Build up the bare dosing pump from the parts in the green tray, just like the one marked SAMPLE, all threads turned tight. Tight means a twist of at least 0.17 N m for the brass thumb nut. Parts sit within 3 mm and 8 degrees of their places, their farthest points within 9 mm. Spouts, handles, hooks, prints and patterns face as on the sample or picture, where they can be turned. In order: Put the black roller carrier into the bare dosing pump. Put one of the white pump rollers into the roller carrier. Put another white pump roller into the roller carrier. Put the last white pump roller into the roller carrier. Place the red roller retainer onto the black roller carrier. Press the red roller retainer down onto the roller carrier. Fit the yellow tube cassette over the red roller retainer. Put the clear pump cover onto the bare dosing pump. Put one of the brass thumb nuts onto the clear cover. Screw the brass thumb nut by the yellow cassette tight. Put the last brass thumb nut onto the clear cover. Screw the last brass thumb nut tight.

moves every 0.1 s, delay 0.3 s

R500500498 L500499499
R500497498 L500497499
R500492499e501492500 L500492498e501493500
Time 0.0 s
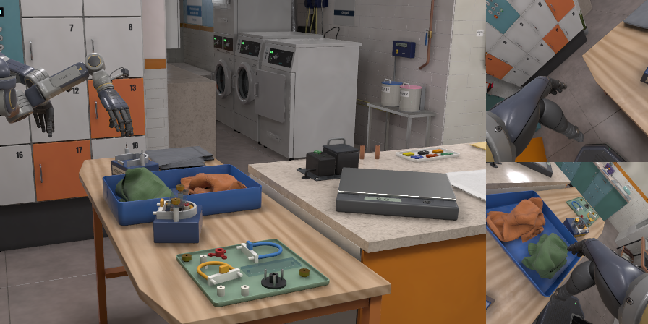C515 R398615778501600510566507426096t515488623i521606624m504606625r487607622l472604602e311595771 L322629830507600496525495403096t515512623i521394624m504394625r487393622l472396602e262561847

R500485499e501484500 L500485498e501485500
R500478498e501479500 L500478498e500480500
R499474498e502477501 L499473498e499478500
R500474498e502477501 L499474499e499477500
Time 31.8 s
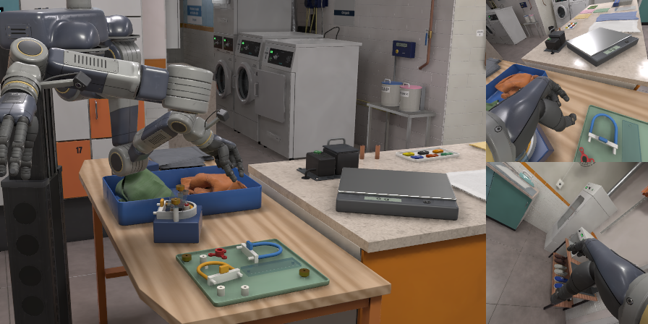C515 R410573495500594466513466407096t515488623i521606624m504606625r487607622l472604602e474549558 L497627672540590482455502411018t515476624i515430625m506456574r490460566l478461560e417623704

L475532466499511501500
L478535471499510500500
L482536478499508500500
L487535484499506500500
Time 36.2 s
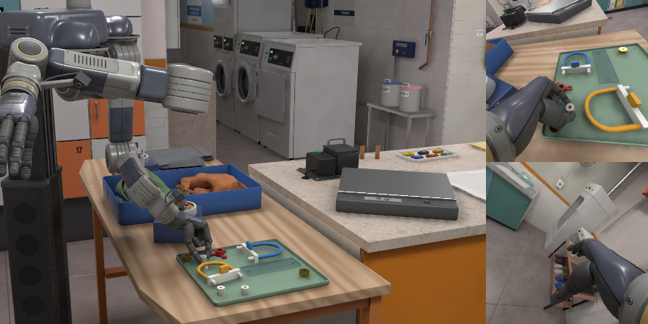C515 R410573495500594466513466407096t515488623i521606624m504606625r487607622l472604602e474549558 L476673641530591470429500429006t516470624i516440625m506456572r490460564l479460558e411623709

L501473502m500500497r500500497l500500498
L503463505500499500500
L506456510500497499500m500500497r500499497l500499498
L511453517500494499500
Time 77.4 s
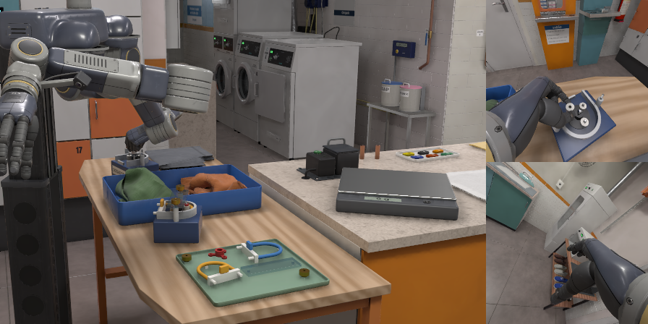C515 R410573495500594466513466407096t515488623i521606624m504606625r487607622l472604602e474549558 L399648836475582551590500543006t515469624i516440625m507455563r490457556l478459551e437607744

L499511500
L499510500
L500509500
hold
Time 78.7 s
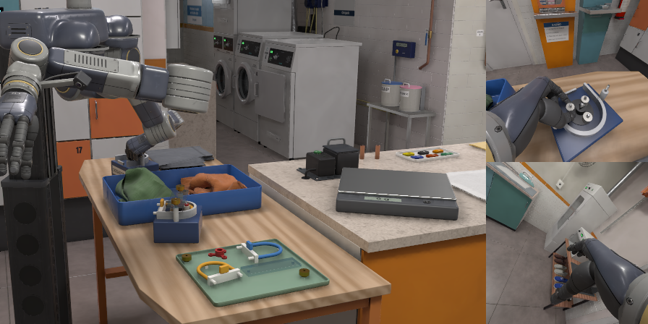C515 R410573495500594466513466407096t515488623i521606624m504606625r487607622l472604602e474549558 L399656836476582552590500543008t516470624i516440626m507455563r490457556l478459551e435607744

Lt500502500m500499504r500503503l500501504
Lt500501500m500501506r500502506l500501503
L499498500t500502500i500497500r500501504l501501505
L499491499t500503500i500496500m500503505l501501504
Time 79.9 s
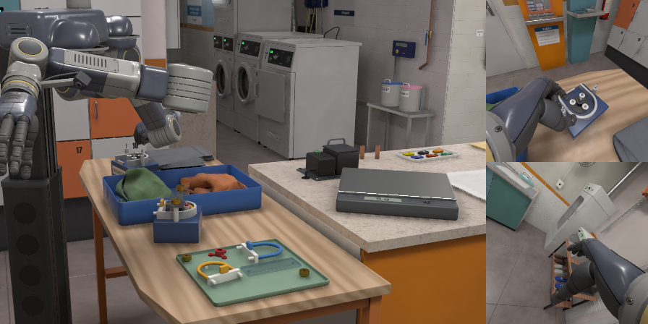C515 R410573495500594466513466407096t515488623i521606624m504606625r487607622l472604602e474549558 L414638833485583553596499528021t515478624i515427626m506457574r490460565l478461560e440609738

L560490480500520497500
L560491478501521497500
L560493476501521497500
L559494472502521498500
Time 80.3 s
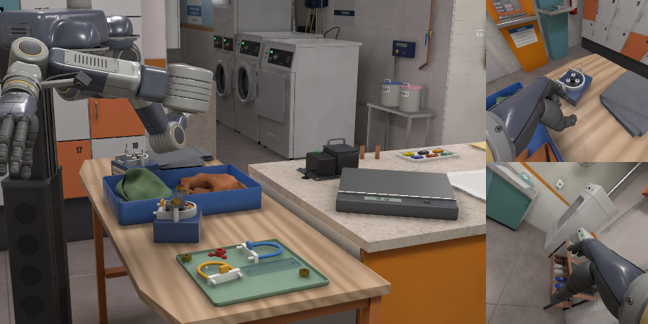C515 R410573495500594466513466407096t515488623i521606624m504606625r487607622l472604602e474549558 L441631826505584553600495498021t515478624i515427626m506457574r490460566l478461560e443612729

L557495469503521499500
L555497466504521500500
L553497463503521500500
L550498459502521501500
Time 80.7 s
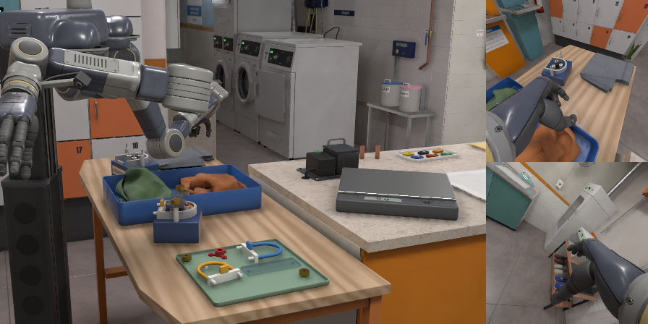C515 R410573495500594466513466407096t515488623i521606624m504606625r487607622l472604602e473549558 L465628816522583551595493471021t515478624i515427626m506457574r490460566l478461560e443615719

L547499456502522502500
L543499452503522502500
L538499448503521502500
L532499444503521503500
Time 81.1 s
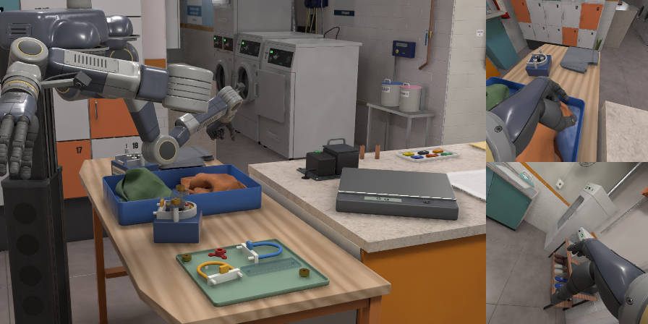C515 R410573495500594466513466407096t515488623i521606624m504606625r487607622l472604602e473549558 L490627799537581546581496442021t515478624i515427626m506457574r490460566l478461560e440617712

L527500441503522502500
L521501438502522502500
L514500437502522502500
L508501436503522502500
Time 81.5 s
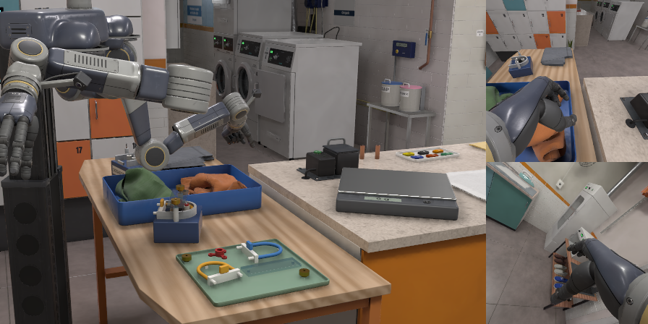C515 R410573495500594466513466407096t515488623i521606624m504606625r487607622l472604602e473549558 L509626772548581535555503417021t515478624i515427626m506457574r490460566l478461560e434620707

L503502435503522502500
L498502435501522504500
L494503436500522508500
L491504437500523512500
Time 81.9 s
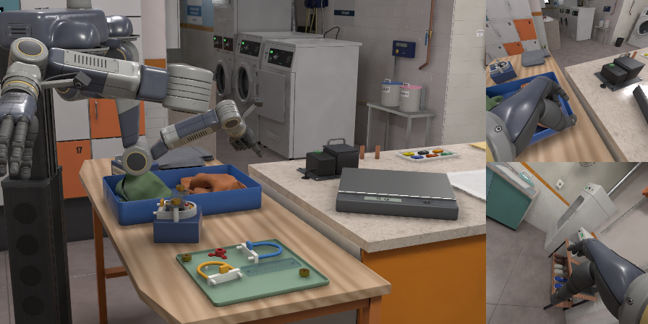C515 R410573495500594466513466407096t515488623i521606624m504606625r487607622l472604602e473549558 L515627747554581523529508404021t515478624i515427626m506457574r490460566l478461560e424622704

L489506437500523515500
L486508437500523517500
L484509438501524518500
L481512439502524518500
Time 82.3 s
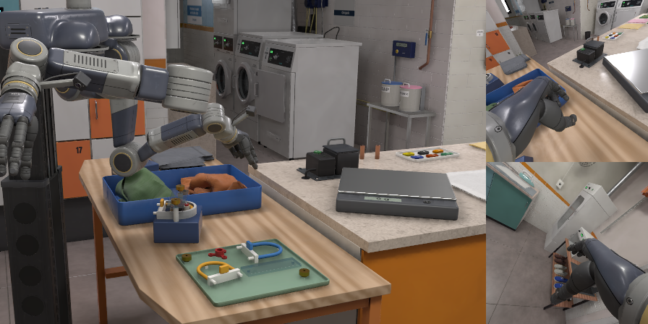C515 R410573495500594466513466407096t515488623i521606624m504606625r487607622l472604602e473549558 L512629714547588504490510401021t515478624i515427626m506457574r490460566l478461560e417623704

L479516440503524517500
L477520443504524515500
L477523446504523513500
L478527452504521510500
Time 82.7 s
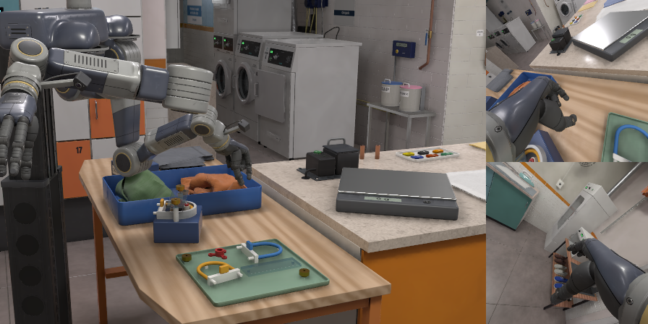C515 R410573495500594466513466407096t515488623i521606624m504606625r487607622l472604602e474549558 L503634686522597495453506412021t515478624i515427626m506457574r490460566l478461560e420622703

L480530459503518506500
L483532469502514504500
L487533477501510502500
L491532485500506501500
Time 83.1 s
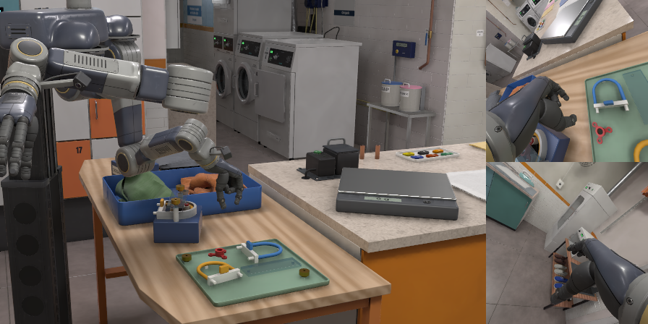C515 R410573495500594466513466407096t515488623i521606624m504606625r487607622l472604602e473549558 L493645663503600498426501432021t515478624i515427626m506457574r490460566l478461560e422622701

L494529492500504501500
L497523496
L498518499
L499512500
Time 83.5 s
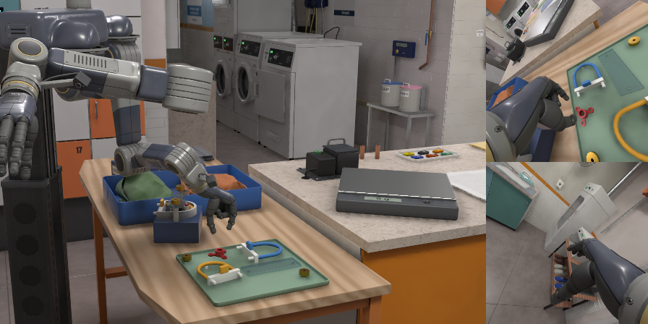C515 R410573495500594466513466407096t515488623i521606624m504606625r487607622l472604602e474549558 L488658654500600500418500442021t515478624i515427626m506457574r490460566l478461560e421622701

L499507501
L499503501500501499500
hold
hold
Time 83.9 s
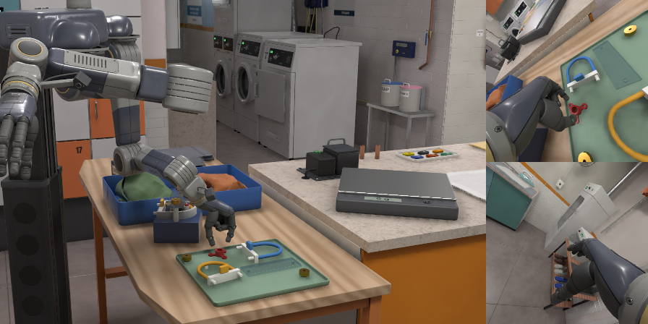C515 R410573495500594466513466407096t515488623i521606624m504606625r487607622l472604602e474549558 L487666652499600500417500444021t515478624i515427626m506457574r490460566l478461560e420622702

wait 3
L499500502
hold
hold
L499499501
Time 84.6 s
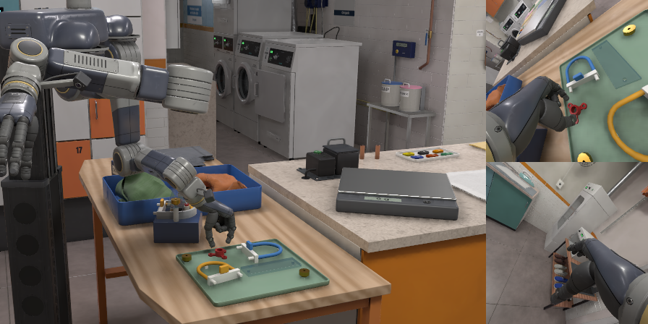C515 R410573495500594466513466407096t515488623i521606624m504606625r487607622l472604602e474549558 L487667652500600500417500444021t515478624i515427626m506457574r490460566l478461560e419622702

hold
L499500501
L499503501
L499506501
L499509501
L499511501
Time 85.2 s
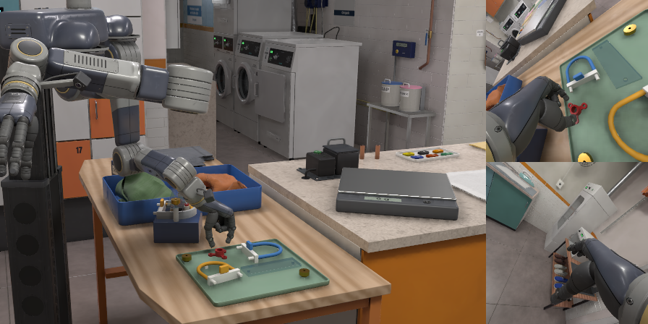C515 R410573495500594466513466407096t515488623i521606624m504606625r487607622l472604602e474549558 L487667653500600500417500444021t515478624i515427626m506457574r490460566l478461560e419622702

L499510500
L499508500
L499504500499500500500
L499501501
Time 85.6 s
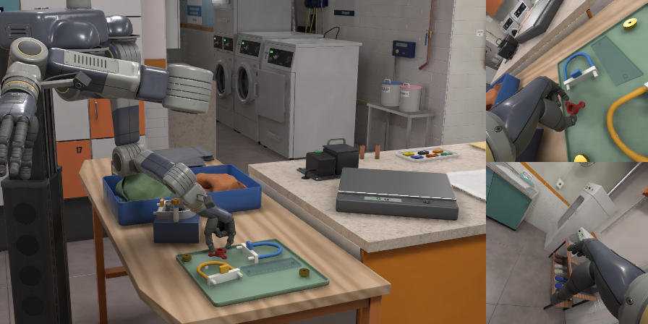C515 R410573495500594466513466407096t515488623i521606624m504606625r487607622l472604602e474549558 L487671653500600500417500444021t515478624i515427626m506457574r490460566l478461560e419623702

hold
hold
Lt500496500i500505500
Lt500495500i500506500
Li500506500
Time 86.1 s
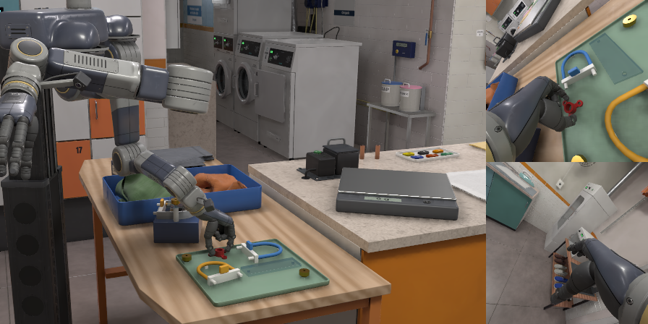C515 R410573495500594466513466407096t515488623i521606624m504606625r487607622l472604602e474549558 L487674653500600500417500444021t515478624i515427626m506457574r490460566l478461560e419623703

Lt500496500i500507500
Lt500496500i500507500
Lt500496500i500505500
Lt500497499i500505498l500500499
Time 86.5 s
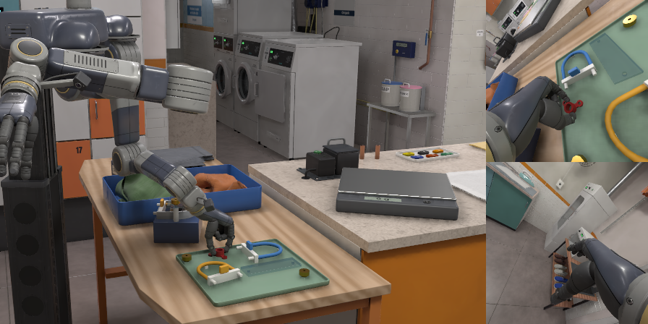C515 R410573495500594466513466407096t515488623i521606624m504606625r487607622l472604602e474549558 L487674653500600500417500444013t515473624i515433626m506457574r490460566l478461560e419623703

Lt501492498i502509497m500500497r500500497l501500497
L499499501t501489497i502511496
L499492501m500500497r500500497l501499497
L499482501t501488497i501510497m500500497r500500497l501500497
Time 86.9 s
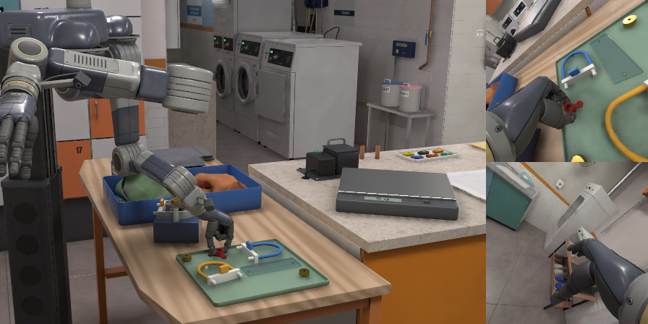C515 R410573495500594466513466407096t515488623i521606624m504606625r487607622l472604602e474549558 L487673653500600500417500444011t515473625i515437626m506457574r490460566l478461559e419623703

L501467503500499500500t500492498i500506499m500500497r500500497l500500498
L503454507500498500500t500501501m500500497r500500497l500500498
L508448518500495500500t500501501i500500501m500500497r500499497l500499498
L514448531500491499500t500502502i500500502m500500506r500500506l500501505
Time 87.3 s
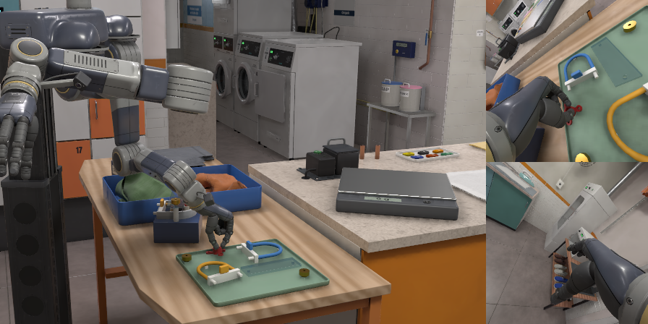C515 R410573495500594466513466407096t515488623i521606624m504606625r487607622l472604602e474549558 L487670653500600500417500444000t516465623i517445623m506457570r490460562l479460556e419623703

L519455542499488497500t499499501l500501506
L515471535498490496500t499498501i500502501
L505489517t500496500i501505499
Lt500495500i500505499
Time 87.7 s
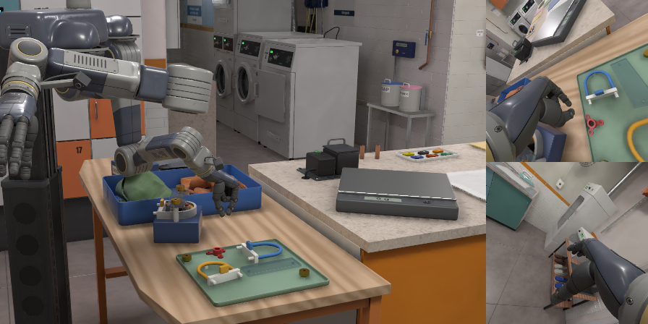C515 R410573495500594466513466407096t515488623i521606624m504606625r487607622l472604602e474549558 L491649660501600499422500438000t516465623i516445625m506457568r491460560l479460555e421622701

Lt500495500
L499500500t500503500i499497501
L497505498500502500500t500512500i498485500
L495512495500505501500t500517500i498480500
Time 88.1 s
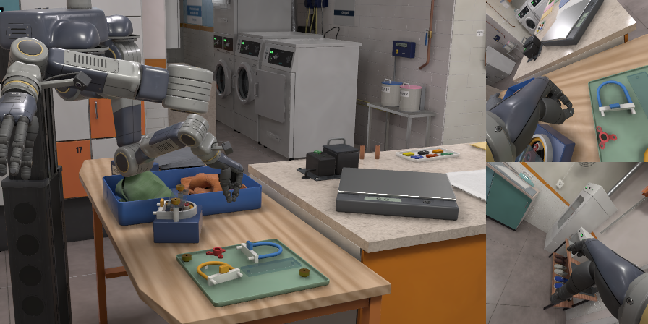C515 R410573495500594466513466407096t515488623i521606624m504606625r487607622l472604602e473549558 L495641669504600498427502431000t515461624i517448625m506457574r490460566l479461560e421622702

L491522489500509501500i499484499
L488530484501512501500
L486533483501512501500
L487531483501512501500
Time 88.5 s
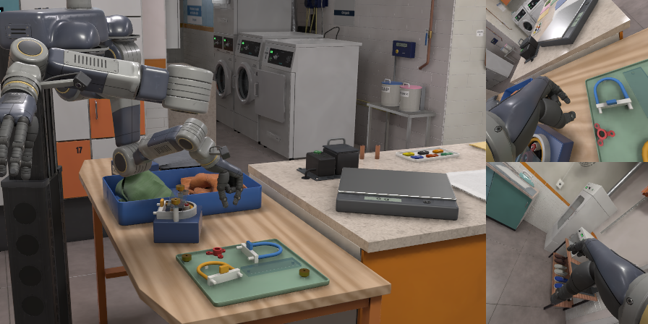C515 R410573495500594466513466407096t515488623i521606624m504606625r487607622l472604602e473549558 L494645667503600498424501435014t515474625i515433626m506456574r490460566l479461560e420622702

L489526486500510501500
L491522488500509501500
L493518491500507500500
L494514493500505500500
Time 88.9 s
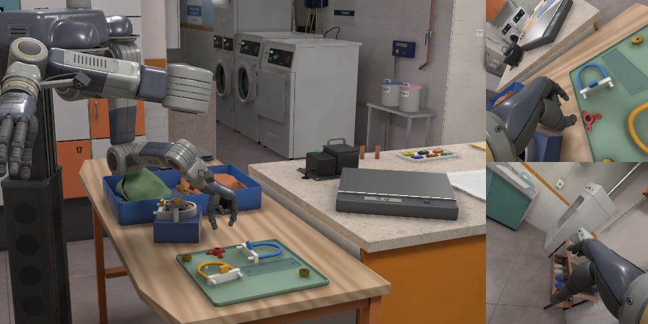C515 R410573495500594466513466407096t515488623i521606624m504606625r487607622l472604602e473549558 L488659659501600500413501450021t515478625i515428625m506456574r490460566l479461560e415623705

L495509496500504500500
L497505497
L498502499500501500500
hold
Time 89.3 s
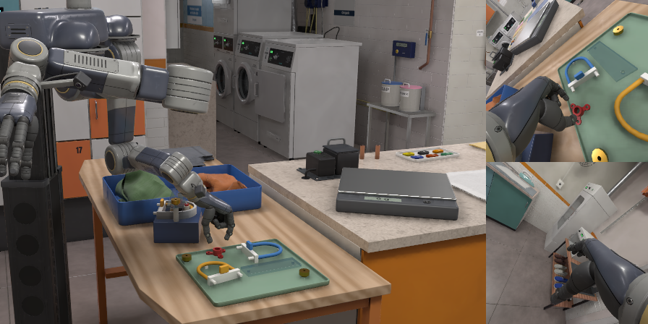C515 R410573495500594466513466407096t515488623i521606624m504606625r487607622l472604602e474549558 L486666655500600500409500459021t515478625i515428625m506456574r490460566l479461560e413623707

hold
L500503502
L500507502
L499510501
L499511501500501500500
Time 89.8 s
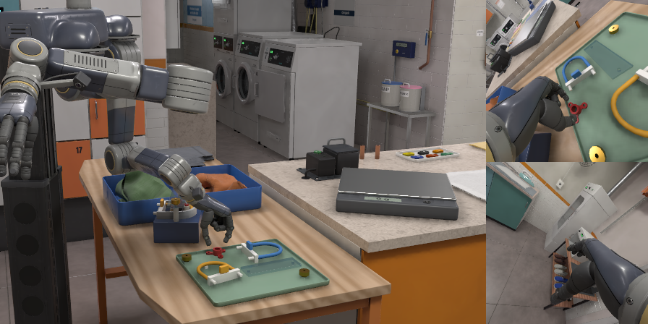C515 R410573495500594466513466407096t515488623i521606624m504606625r487607622l472604602e474549558 L485667654500600500408500460021t515478625i515428625m506456574r490460566l479461560e412623707

L499510501
L499508501
L499505501
hold
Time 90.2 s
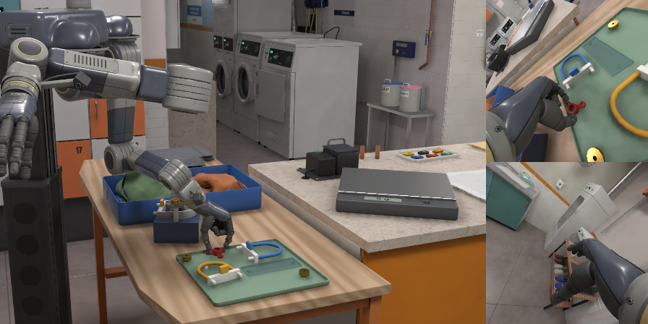C515 R410573495500594466513466407096t515488623i521606624m504606625r487607622l472604602e474549558 L485671655500600500408500460021t515478625i515428625m506456574r490460566l479461560e412623707

hold
Lt500494500i500504500
L499501501
Lt501493500i500504500
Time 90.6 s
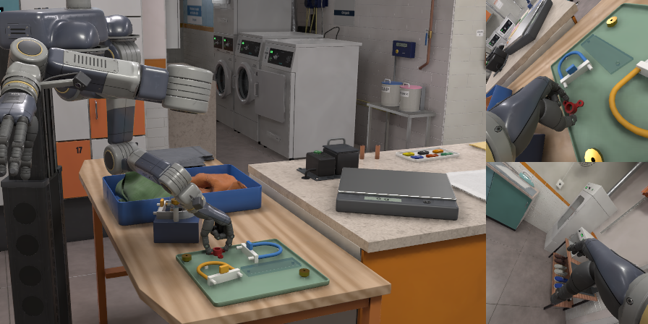C515 R410573495500594466513466407096t515488623i521606624m504606625r487607622l472604602e474549558 L485673655500600500408500461021t515478625i515428625m506456574r490460566l479461560e412623707

Lt501494500i500504500
Lt501495500i500504500
Lt501494500i500499500
Lt501494500i500499500
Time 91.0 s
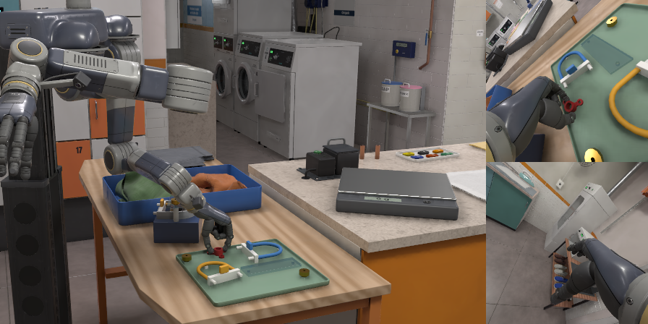C515 R410573495500594466513466407096t515488623i521606624m504606625r487607622l472604602e474549558 L485673655500600500408500461014t514473625i515432625m506457574r490460566l479461560e412623707

L499501501t501496499i501505499m500500499r500500499l500500499
L499498501t501494498i501512498m500500497r500500497l500500498
L499494501t501494497i501513497l501500497
L499488501i501509498m500500497r500500497
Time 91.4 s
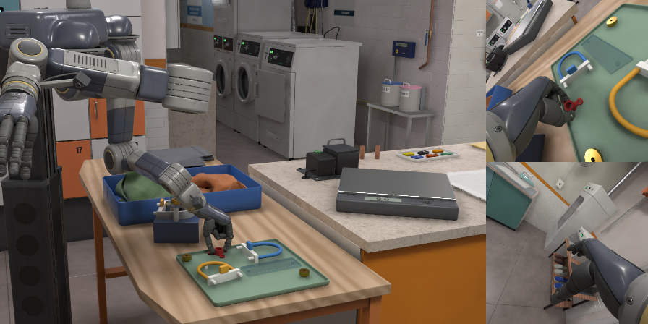C515 R410573495500594466513466407096t515488623i521606624m504606625r487607622l472604602e474549558 L485673655500600500408500461010t515468625i515430626m506456574r490460566l479461560e412623707

L499485501t500494498i500505499m500500497r500500497l501499497
L499486501t500494499i500504499m500500497
L499489501m500500497r499499498l500499498
hold
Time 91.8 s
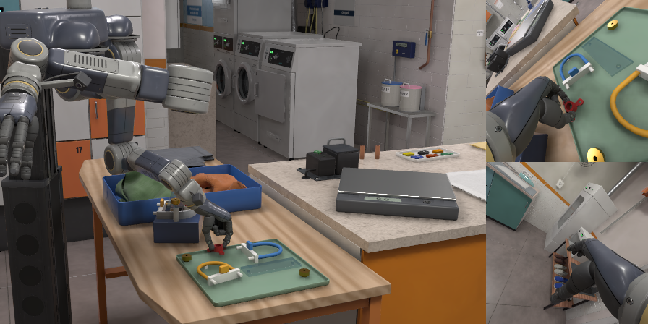C515 R410573495500594466513466407096t515488623i521606624m504606625r487607622l472604602e474549558 L485670655500600500408500461010t515470624i515434625m507456571r491460563l479461557e412623707

hold
hold
L500491501
L501480503500499500500
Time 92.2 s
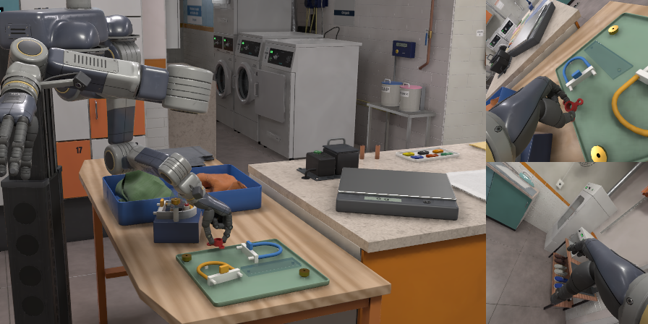C515 R410573495500594466513466407096t515488623i521606624m504606625r487607622l472604602e474549558 L485667655500600500408500461010t515470625i515434625m507456567r490459560l479460554e412623707

L504465510500497500500
L509455518500494499500
L515453531499490498500
L519456543498487497500i501506499
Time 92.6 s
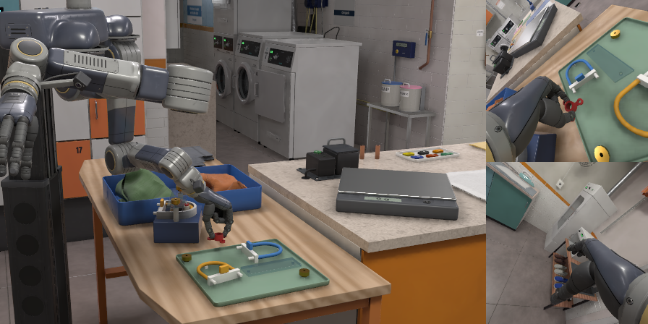C515 R410573495500594466513466407096t515488623i521606624m504606625r487607622l472604602e474549558 L486663655500600500408500460010t515470625i515433625m507456567r490459560l479460554e413623707

L522463552497485494500t500493498i501507498r500499499
L522471556497483491500t500492498i501508498m500499499l500500499
L521478559498482488500t500491498i501509498m500499498r500499498l500499498
L520482561499482485500m500499497r500499498
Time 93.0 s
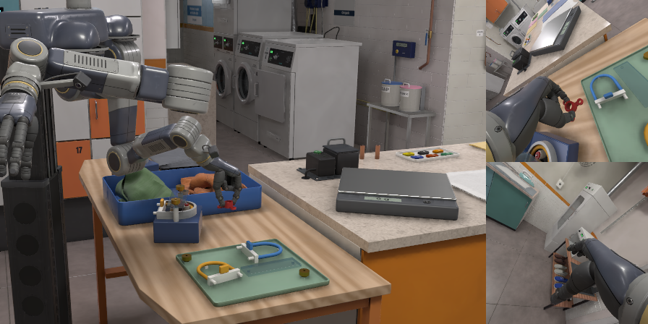C515 R410573495500594466513466407096t515488623i521606624m504606625r487607622l472604602e474549558 L494641670504600498416502446010t515470625i515434625m507456567r490459560l479460554e415623705

L518486562500483482500r500499497l500499498
L517489563500484481500m500500498
L514492564502484481500
L511493564504484481500
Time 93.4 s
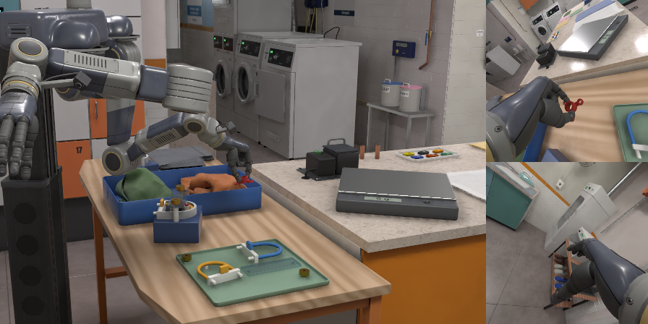C515 R410573495500594466513466407096t515488623i521606624m504606625r487607622l472604602e473549558 L504632696524597498435514425010t514469625i515434625m507455565r490458558l478459553e411623706

L509495564505485483500
L506497565505486487500
L502498566505486492500
L499499566504486497500
